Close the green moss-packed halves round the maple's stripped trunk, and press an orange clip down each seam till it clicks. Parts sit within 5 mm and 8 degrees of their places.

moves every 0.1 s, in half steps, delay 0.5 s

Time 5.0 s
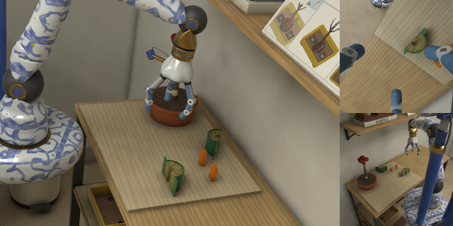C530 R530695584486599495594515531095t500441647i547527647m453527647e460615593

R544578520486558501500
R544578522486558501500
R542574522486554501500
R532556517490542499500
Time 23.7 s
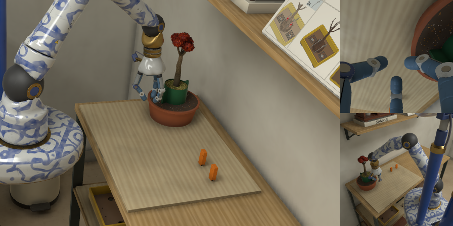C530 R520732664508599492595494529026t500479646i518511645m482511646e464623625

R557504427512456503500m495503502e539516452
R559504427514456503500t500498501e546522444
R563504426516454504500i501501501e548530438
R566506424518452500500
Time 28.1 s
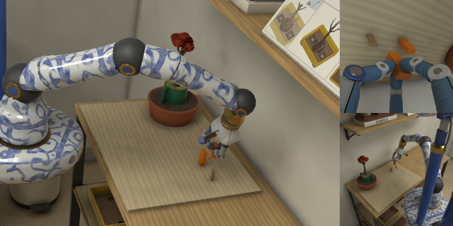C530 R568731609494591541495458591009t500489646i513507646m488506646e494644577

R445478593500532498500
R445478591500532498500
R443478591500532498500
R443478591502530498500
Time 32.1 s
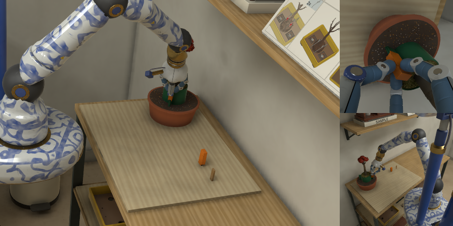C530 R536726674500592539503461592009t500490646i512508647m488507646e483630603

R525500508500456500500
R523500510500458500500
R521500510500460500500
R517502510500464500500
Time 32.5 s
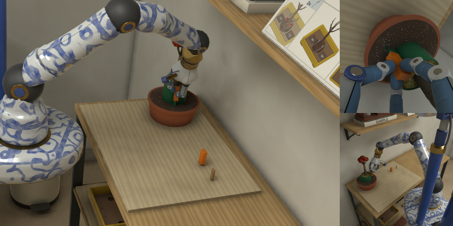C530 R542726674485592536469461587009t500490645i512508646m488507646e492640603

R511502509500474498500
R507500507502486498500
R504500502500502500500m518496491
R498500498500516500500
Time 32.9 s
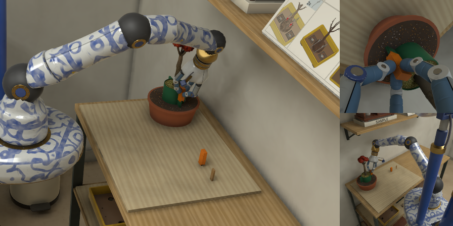C530 R547726675475592531446461574009t500491646i512508646m488507646e500652609

R498498498500520500500
R498498498500518500500
R498500498500512500500
hold
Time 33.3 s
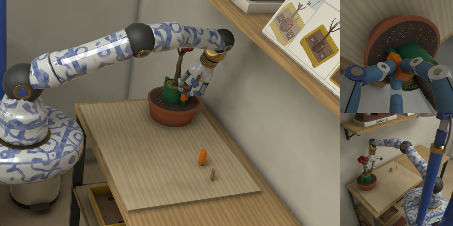C530 R549726676471592527435460565008t500491645i512508646m488507646e502658613

R500498500
hold
hold
Rt500506496i486493492m513496493
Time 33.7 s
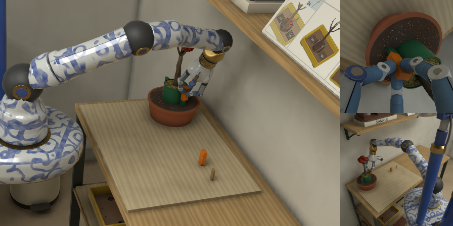C530 R549726676474592530444461573008t500491645i512507647m489508646e500654610

Rt500502499i495498498m505499498
Rt500499500i501500500m499500500
Rt500499500i501501500m499501500
Rt500498500i501501500m499501500
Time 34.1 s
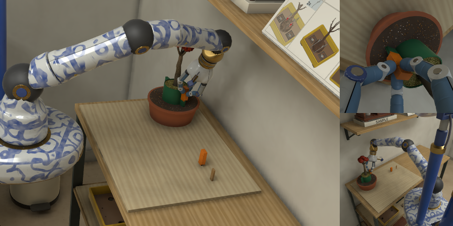C530 R549726676475592530444461573009t500491645i513507647m489508646e500654610

Rt500498500i501501500m499501500
Rt500493500i504503499m495503500
Rt500491500i505503499m493504500
Rt500492501i503502500m495503501
Rm498500501
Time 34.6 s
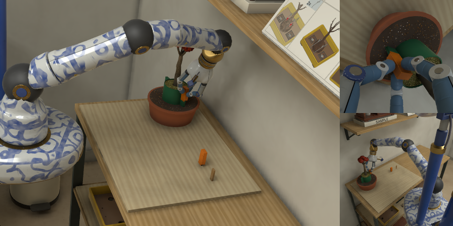C530 R549726676475592530444461573013t500489646i515508647m487508646e500654610

R500496500
R500476498
R498458496
R485468488
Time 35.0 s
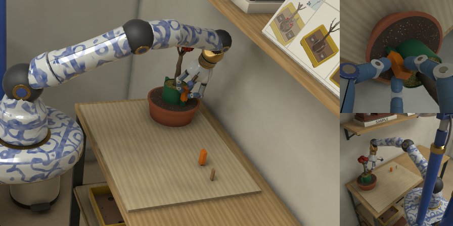C530 R549726676475592530444461573026t500480646i519511646m481512646e500654610

R474490481
R481506486
R494514495
R500516500
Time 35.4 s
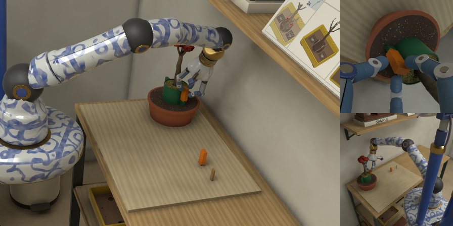C530 R549721676475592530444461573027t500478647i519511647m481511647e499652610

R500516500
R500520500
R498524502m498498501
Rm497497502
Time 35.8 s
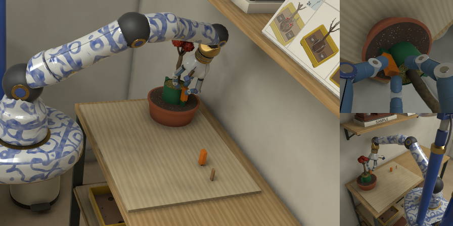C530 R545721673475592530444461573027t500478647i519511647m482511647e498648606

R496520500m496497503
Rm495496504
hold
hold
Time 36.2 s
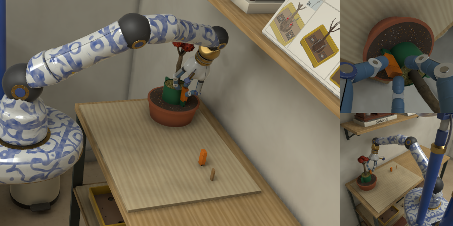C530 R546722673476592532444460573027t500478647i519511647m484514644e498648606

R498524502m493495504
R498528502
Rm492494505
Rm491494505
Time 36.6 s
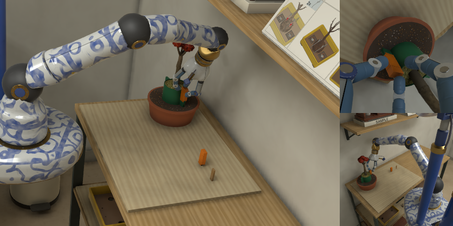C530 R546722673476592532444460573027t500478647i519511647m484514644e498648606

Rm490494506
Rm489493506
R496524502
R496516502m488493506
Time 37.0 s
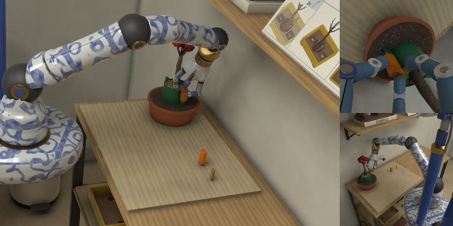C530 R546722673476591533444459572027t500478647i519511647m485515645e498648605

R500504496m487492505
R508490483496502502500m486492504
R516482463498508502500m488491502
R522494438500510504500m494494500
R526514418502512502500m506503497
R529532408504512502500m509505497
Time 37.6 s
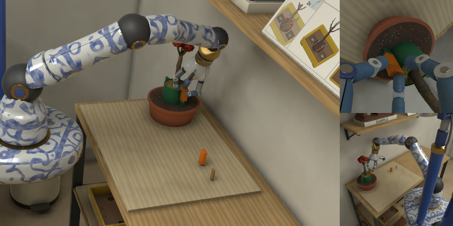C530 R546721673475591532444460573028t500478647i519511647m481513648e498648605

R529536408504512502500m508506497
R531538409502510502500
R529538408502510502500
R529536406502510502500
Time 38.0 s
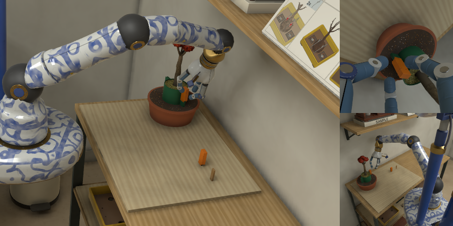C530 R550721660476591534450459576032t500478647i519511647m472505649e497646598

R529534406502510502500
R529534408502510502500
R526532414502510502500
R521524434502508500500
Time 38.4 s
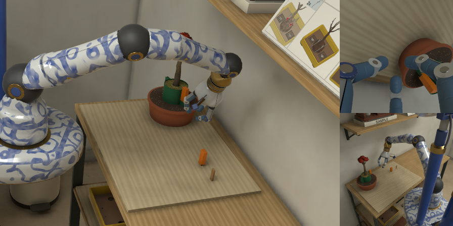C530 R557729640478590539458455579028t500478647i519511647m480511647e499650586

R512516457502506500500
R506510478
hold
hold
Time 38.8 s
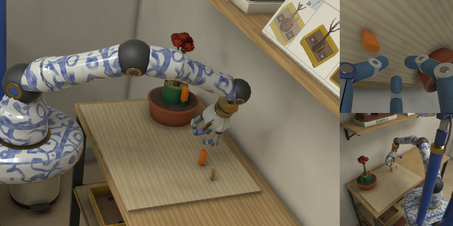C530 R563737620479588542465453581028t500478647i519511647m480511647e501657577

R500498502
R500502502t500503500i497498500m502499500
R501520508t500505500i495497500m504498500
R501540512502500498500t500505500m504498500
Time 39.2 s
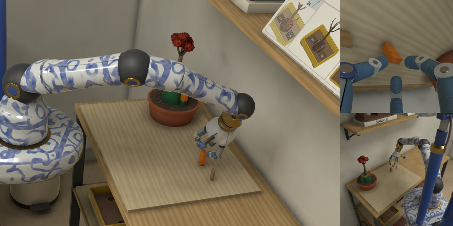C530 R565739614480588544467452581028t500478647i519511647m480511647e502659574

R499544512t500505500i495497500m504498500
R497536508500500498500t500505500i495497500m504498500
R497520506t500505500i495497500m504498500
R500506502t500505500i499500499m505497500
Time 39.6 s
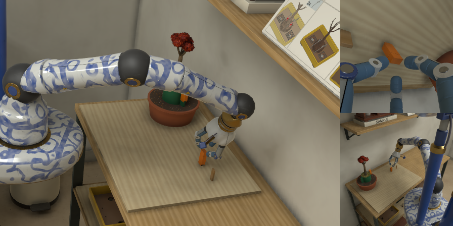C530 R565741615480588543467452581023t500481647i517510647m482510647e502660574

Rt500502499i495497497m503498498
Rt500506496i488493493m509495494
Rt500510494i483490490m514492491
Rt500508495i485492492m512494493
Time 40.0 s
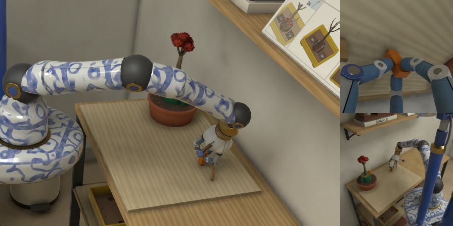C530 R565748617481588544466452581013t500487647i513507648m486508647e503663574

Rt500507497i486493493m511495495
Rm511496495
R500498500
R500486500t500507496
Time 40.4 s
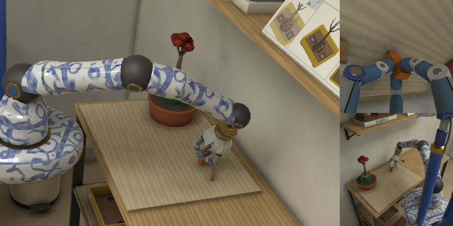C530 R565748617481588544466452581009t500489646i512506647m488506646e503663574

R502470500500502500500
R500452502498506502500t500508496i486493492m512496494
R495442506494512503500t500509495i484492491m514495493
R484454517483526508500t500510495i482492490m515494492
R469468529475542514500t500509495i484493491m514495492
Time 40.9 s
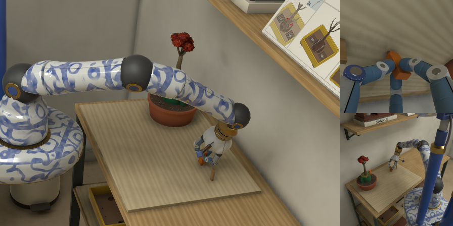C530 R565748617481588544466452581009t500489646i512506647m488506646e503662574

R451478546471552513500t500510495i483492490m515494492
R438482558471554513500i482491489m516494491
R429484567473556511500
R426488575475556508500
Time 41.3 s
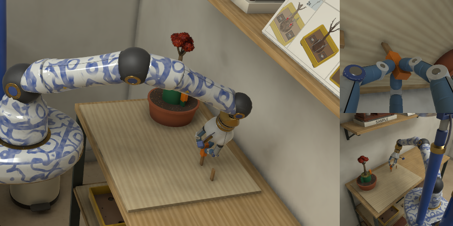C530 R564737618483590540477457587009t500489646i512506647m488506646e500654577

R426488577477554506500
R428488577478552504500
R432490576480550502500
R437490574482550500500
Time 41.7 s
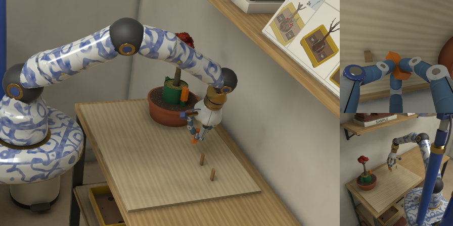C530 R553734628487595528514474596009t500490646i512506647m488506646e490637589

R441488573484550498500
R445488571484550498500
R451488570484550496500
R457488568486550495500
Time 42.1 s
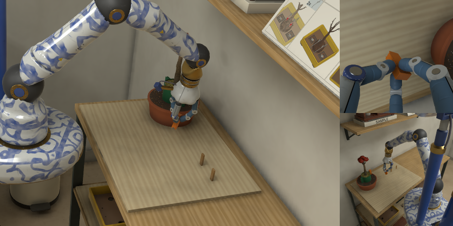C530 R537731645493599514552491585009t500490646i512506647m488506646e479627605

R461486569487550493500
R465486567487552491500
R473486568489556487500i482492489m517495491
R479484566489558485500
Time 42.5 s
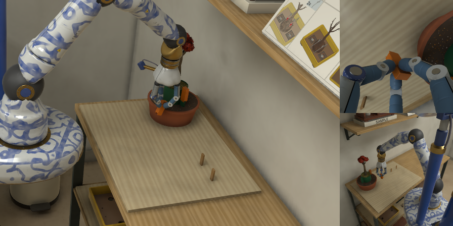C530 R524729661498600503580499560009t500490646i512506647m488506646e470624618

R488482563490560483500
R498482560492560481500
R509482557494560479500
R519480552494560477500
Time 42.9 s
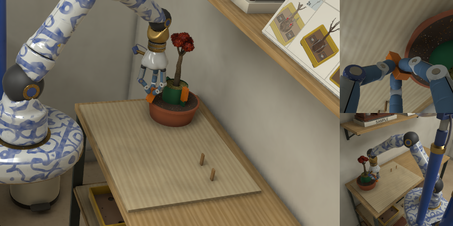C530 R516726677505599491598496519009t500490646i512506647m488506646e464625630

R530480547494558475500
R538482544497558474500
R546484539499556472500
R551484531499550472500
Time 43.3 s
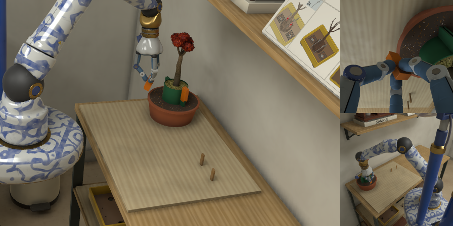C530 R515722689511598482597485480009t500490646i512506647m488507646e461632643

R540488520500536480500
R527494513501524486500
R516498506t500507496i484494491m515496492
R506500501500502498500t500505498i486495493m512498494
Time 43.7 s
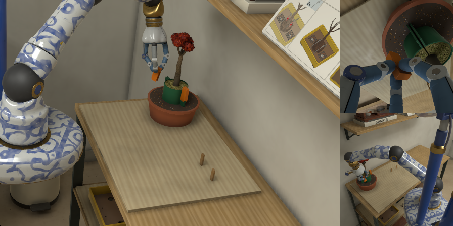C530 R522717699519594471574467441009t500490646i512506647m488507646e462646656

Ri485494492
hold
Rm513497494
R498506498504500498500
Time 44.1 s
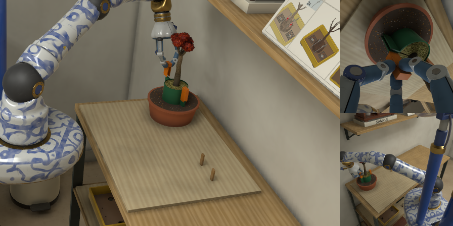C530 R530715703523591466551459425009t500490646i512506647m488507646e466656661

R496514498506500499500
R496518498
R498520500502500500500
R498512500
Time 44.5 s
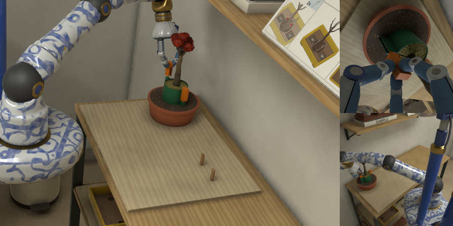C530 R530715703524591466551458425009t500489646i512506647m488507646e466656661

hold
hold
hold
R500506498
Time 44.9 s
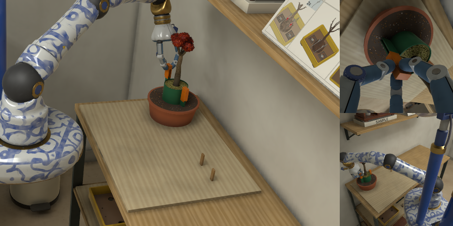C530 R530718703524592468551460424009t500489646i512506647m488507646e464653660

R502514498
R502522496502498500500
R502526496
R500520498
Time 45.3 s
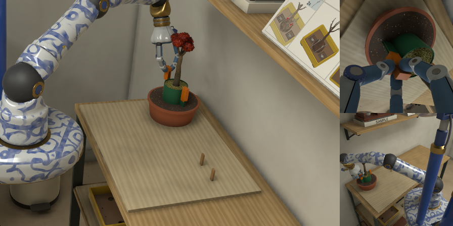C530 R530719703524592469551460424009t500489646i512506647m488507646e464653660

R500514500
hold
hold
hold
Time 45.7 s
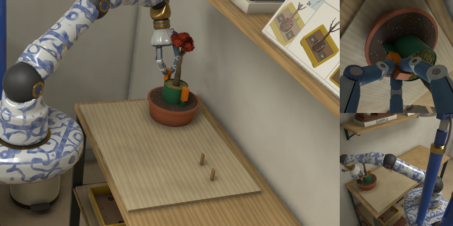C530 R530723703524592469552461424009t500489646i512506647m488507646e464653660

R496500496500492502500
R493498493500480502500i484494491
R485496488500466500500
R482498482500454500500
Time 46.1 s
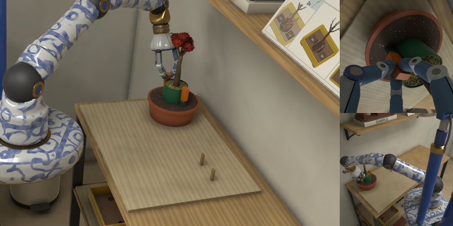C530 R530726703524592470552461424009t500489646i512506647m488507646e464653660

R480498478500450500500t501506497i483494491m514497493
R480496476500450500500t501507496i482493490m516497492
R482496476500452500500t501509495i480492489m517496491
R486498475500452500500i480492488m518495490
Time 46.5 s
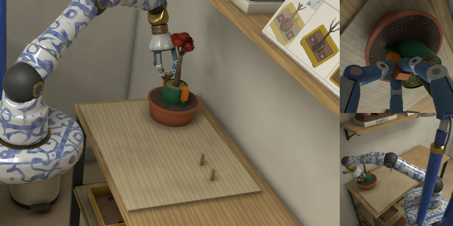C530 R529726701528592473563461432009t500489646i512506647m488507646e461647657

R491498473500452502500i481493489
R493498471500452502500
R495498471500452500500
R497498472500452500500
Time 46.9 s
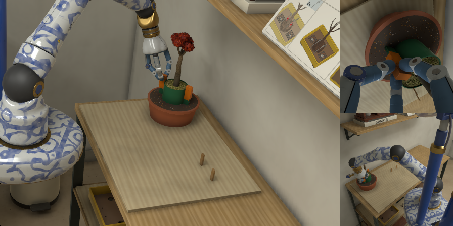C530 R525726697536592486583461461009t500490646i511506647m488507646e456634648

R501500470500454500500t501508496
R505500470500452500500
R505500470500452502500
R509498473500452502500
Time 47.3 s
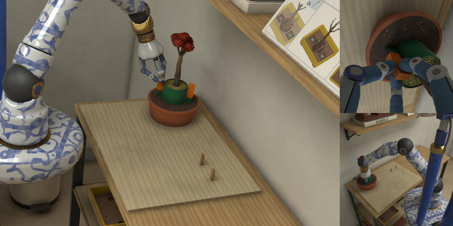C530 R523725691539592500592461495009t500490645i511507647m488507646e455625638

R510498475500454500500
R510500475500458500500
R510500483500468500500
R507498489500480500500
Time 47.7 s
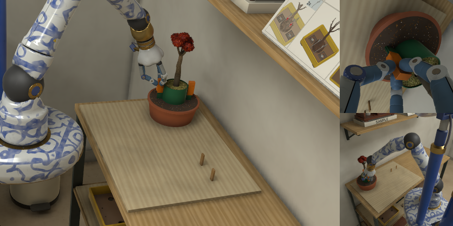C530 R524726685535592516586461532009t500490645i511507647m488507646e457621627

R502498496500490500500t501503498i485496493m513498494
hold
R500500500t501504498i484495492
Rt501504498i483494490
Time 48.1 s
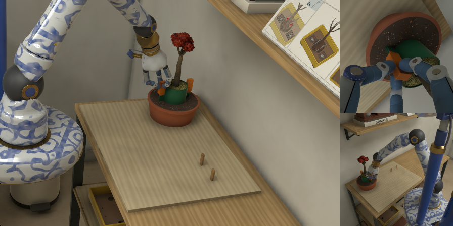C530 R526725681530592525575461553009t500490645i511507647m488507646e462619618

Rt501504498
Rt501504498i483494491
R500500500t501504498i484495492
R500502500t501504498
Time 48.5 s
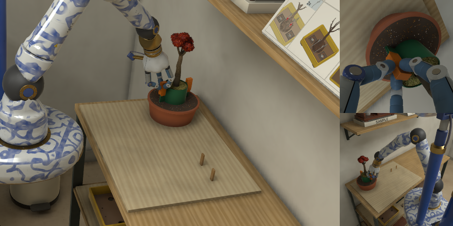C530 R526725680529592526572461557009t500489645i512507647m488507646e463619616

Rt501504498i483494491
Rt501504498
Rt501504498
Rt501504498
Rt500502499i491497496m507499497
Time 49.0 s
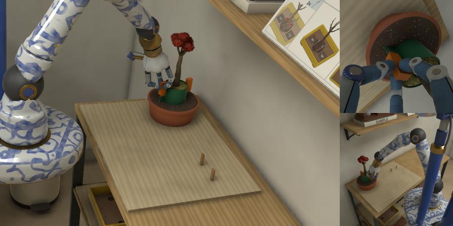C530 R526725680529592526573461557009t500489645i511507647m488507646e463620616

Rt500501500i499500500m501500500
Rt500499500i501500500m499500500
Rt500498500i501501500m499501500
Rt500497499i501501499m499501499
Rt500497500i502501500m498502500
Rt500492501i506504500m494504500
hold
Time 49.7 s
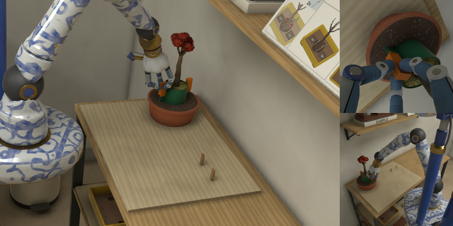C530 R526726680529592526573461557011t500489646i513507647m486508646e463620617

Rt500494501i504502500m497501501
hold
R498488500
R498468500m501500500
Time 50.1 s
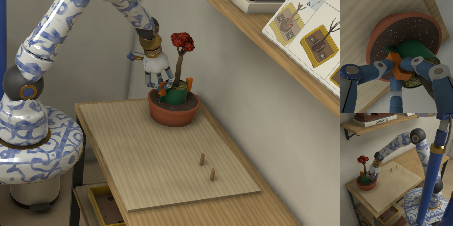C530 R526726680529592526573461557017t500486645i515508647m484509646e463620617

R505464490
R518480476
R523498474
R513512487
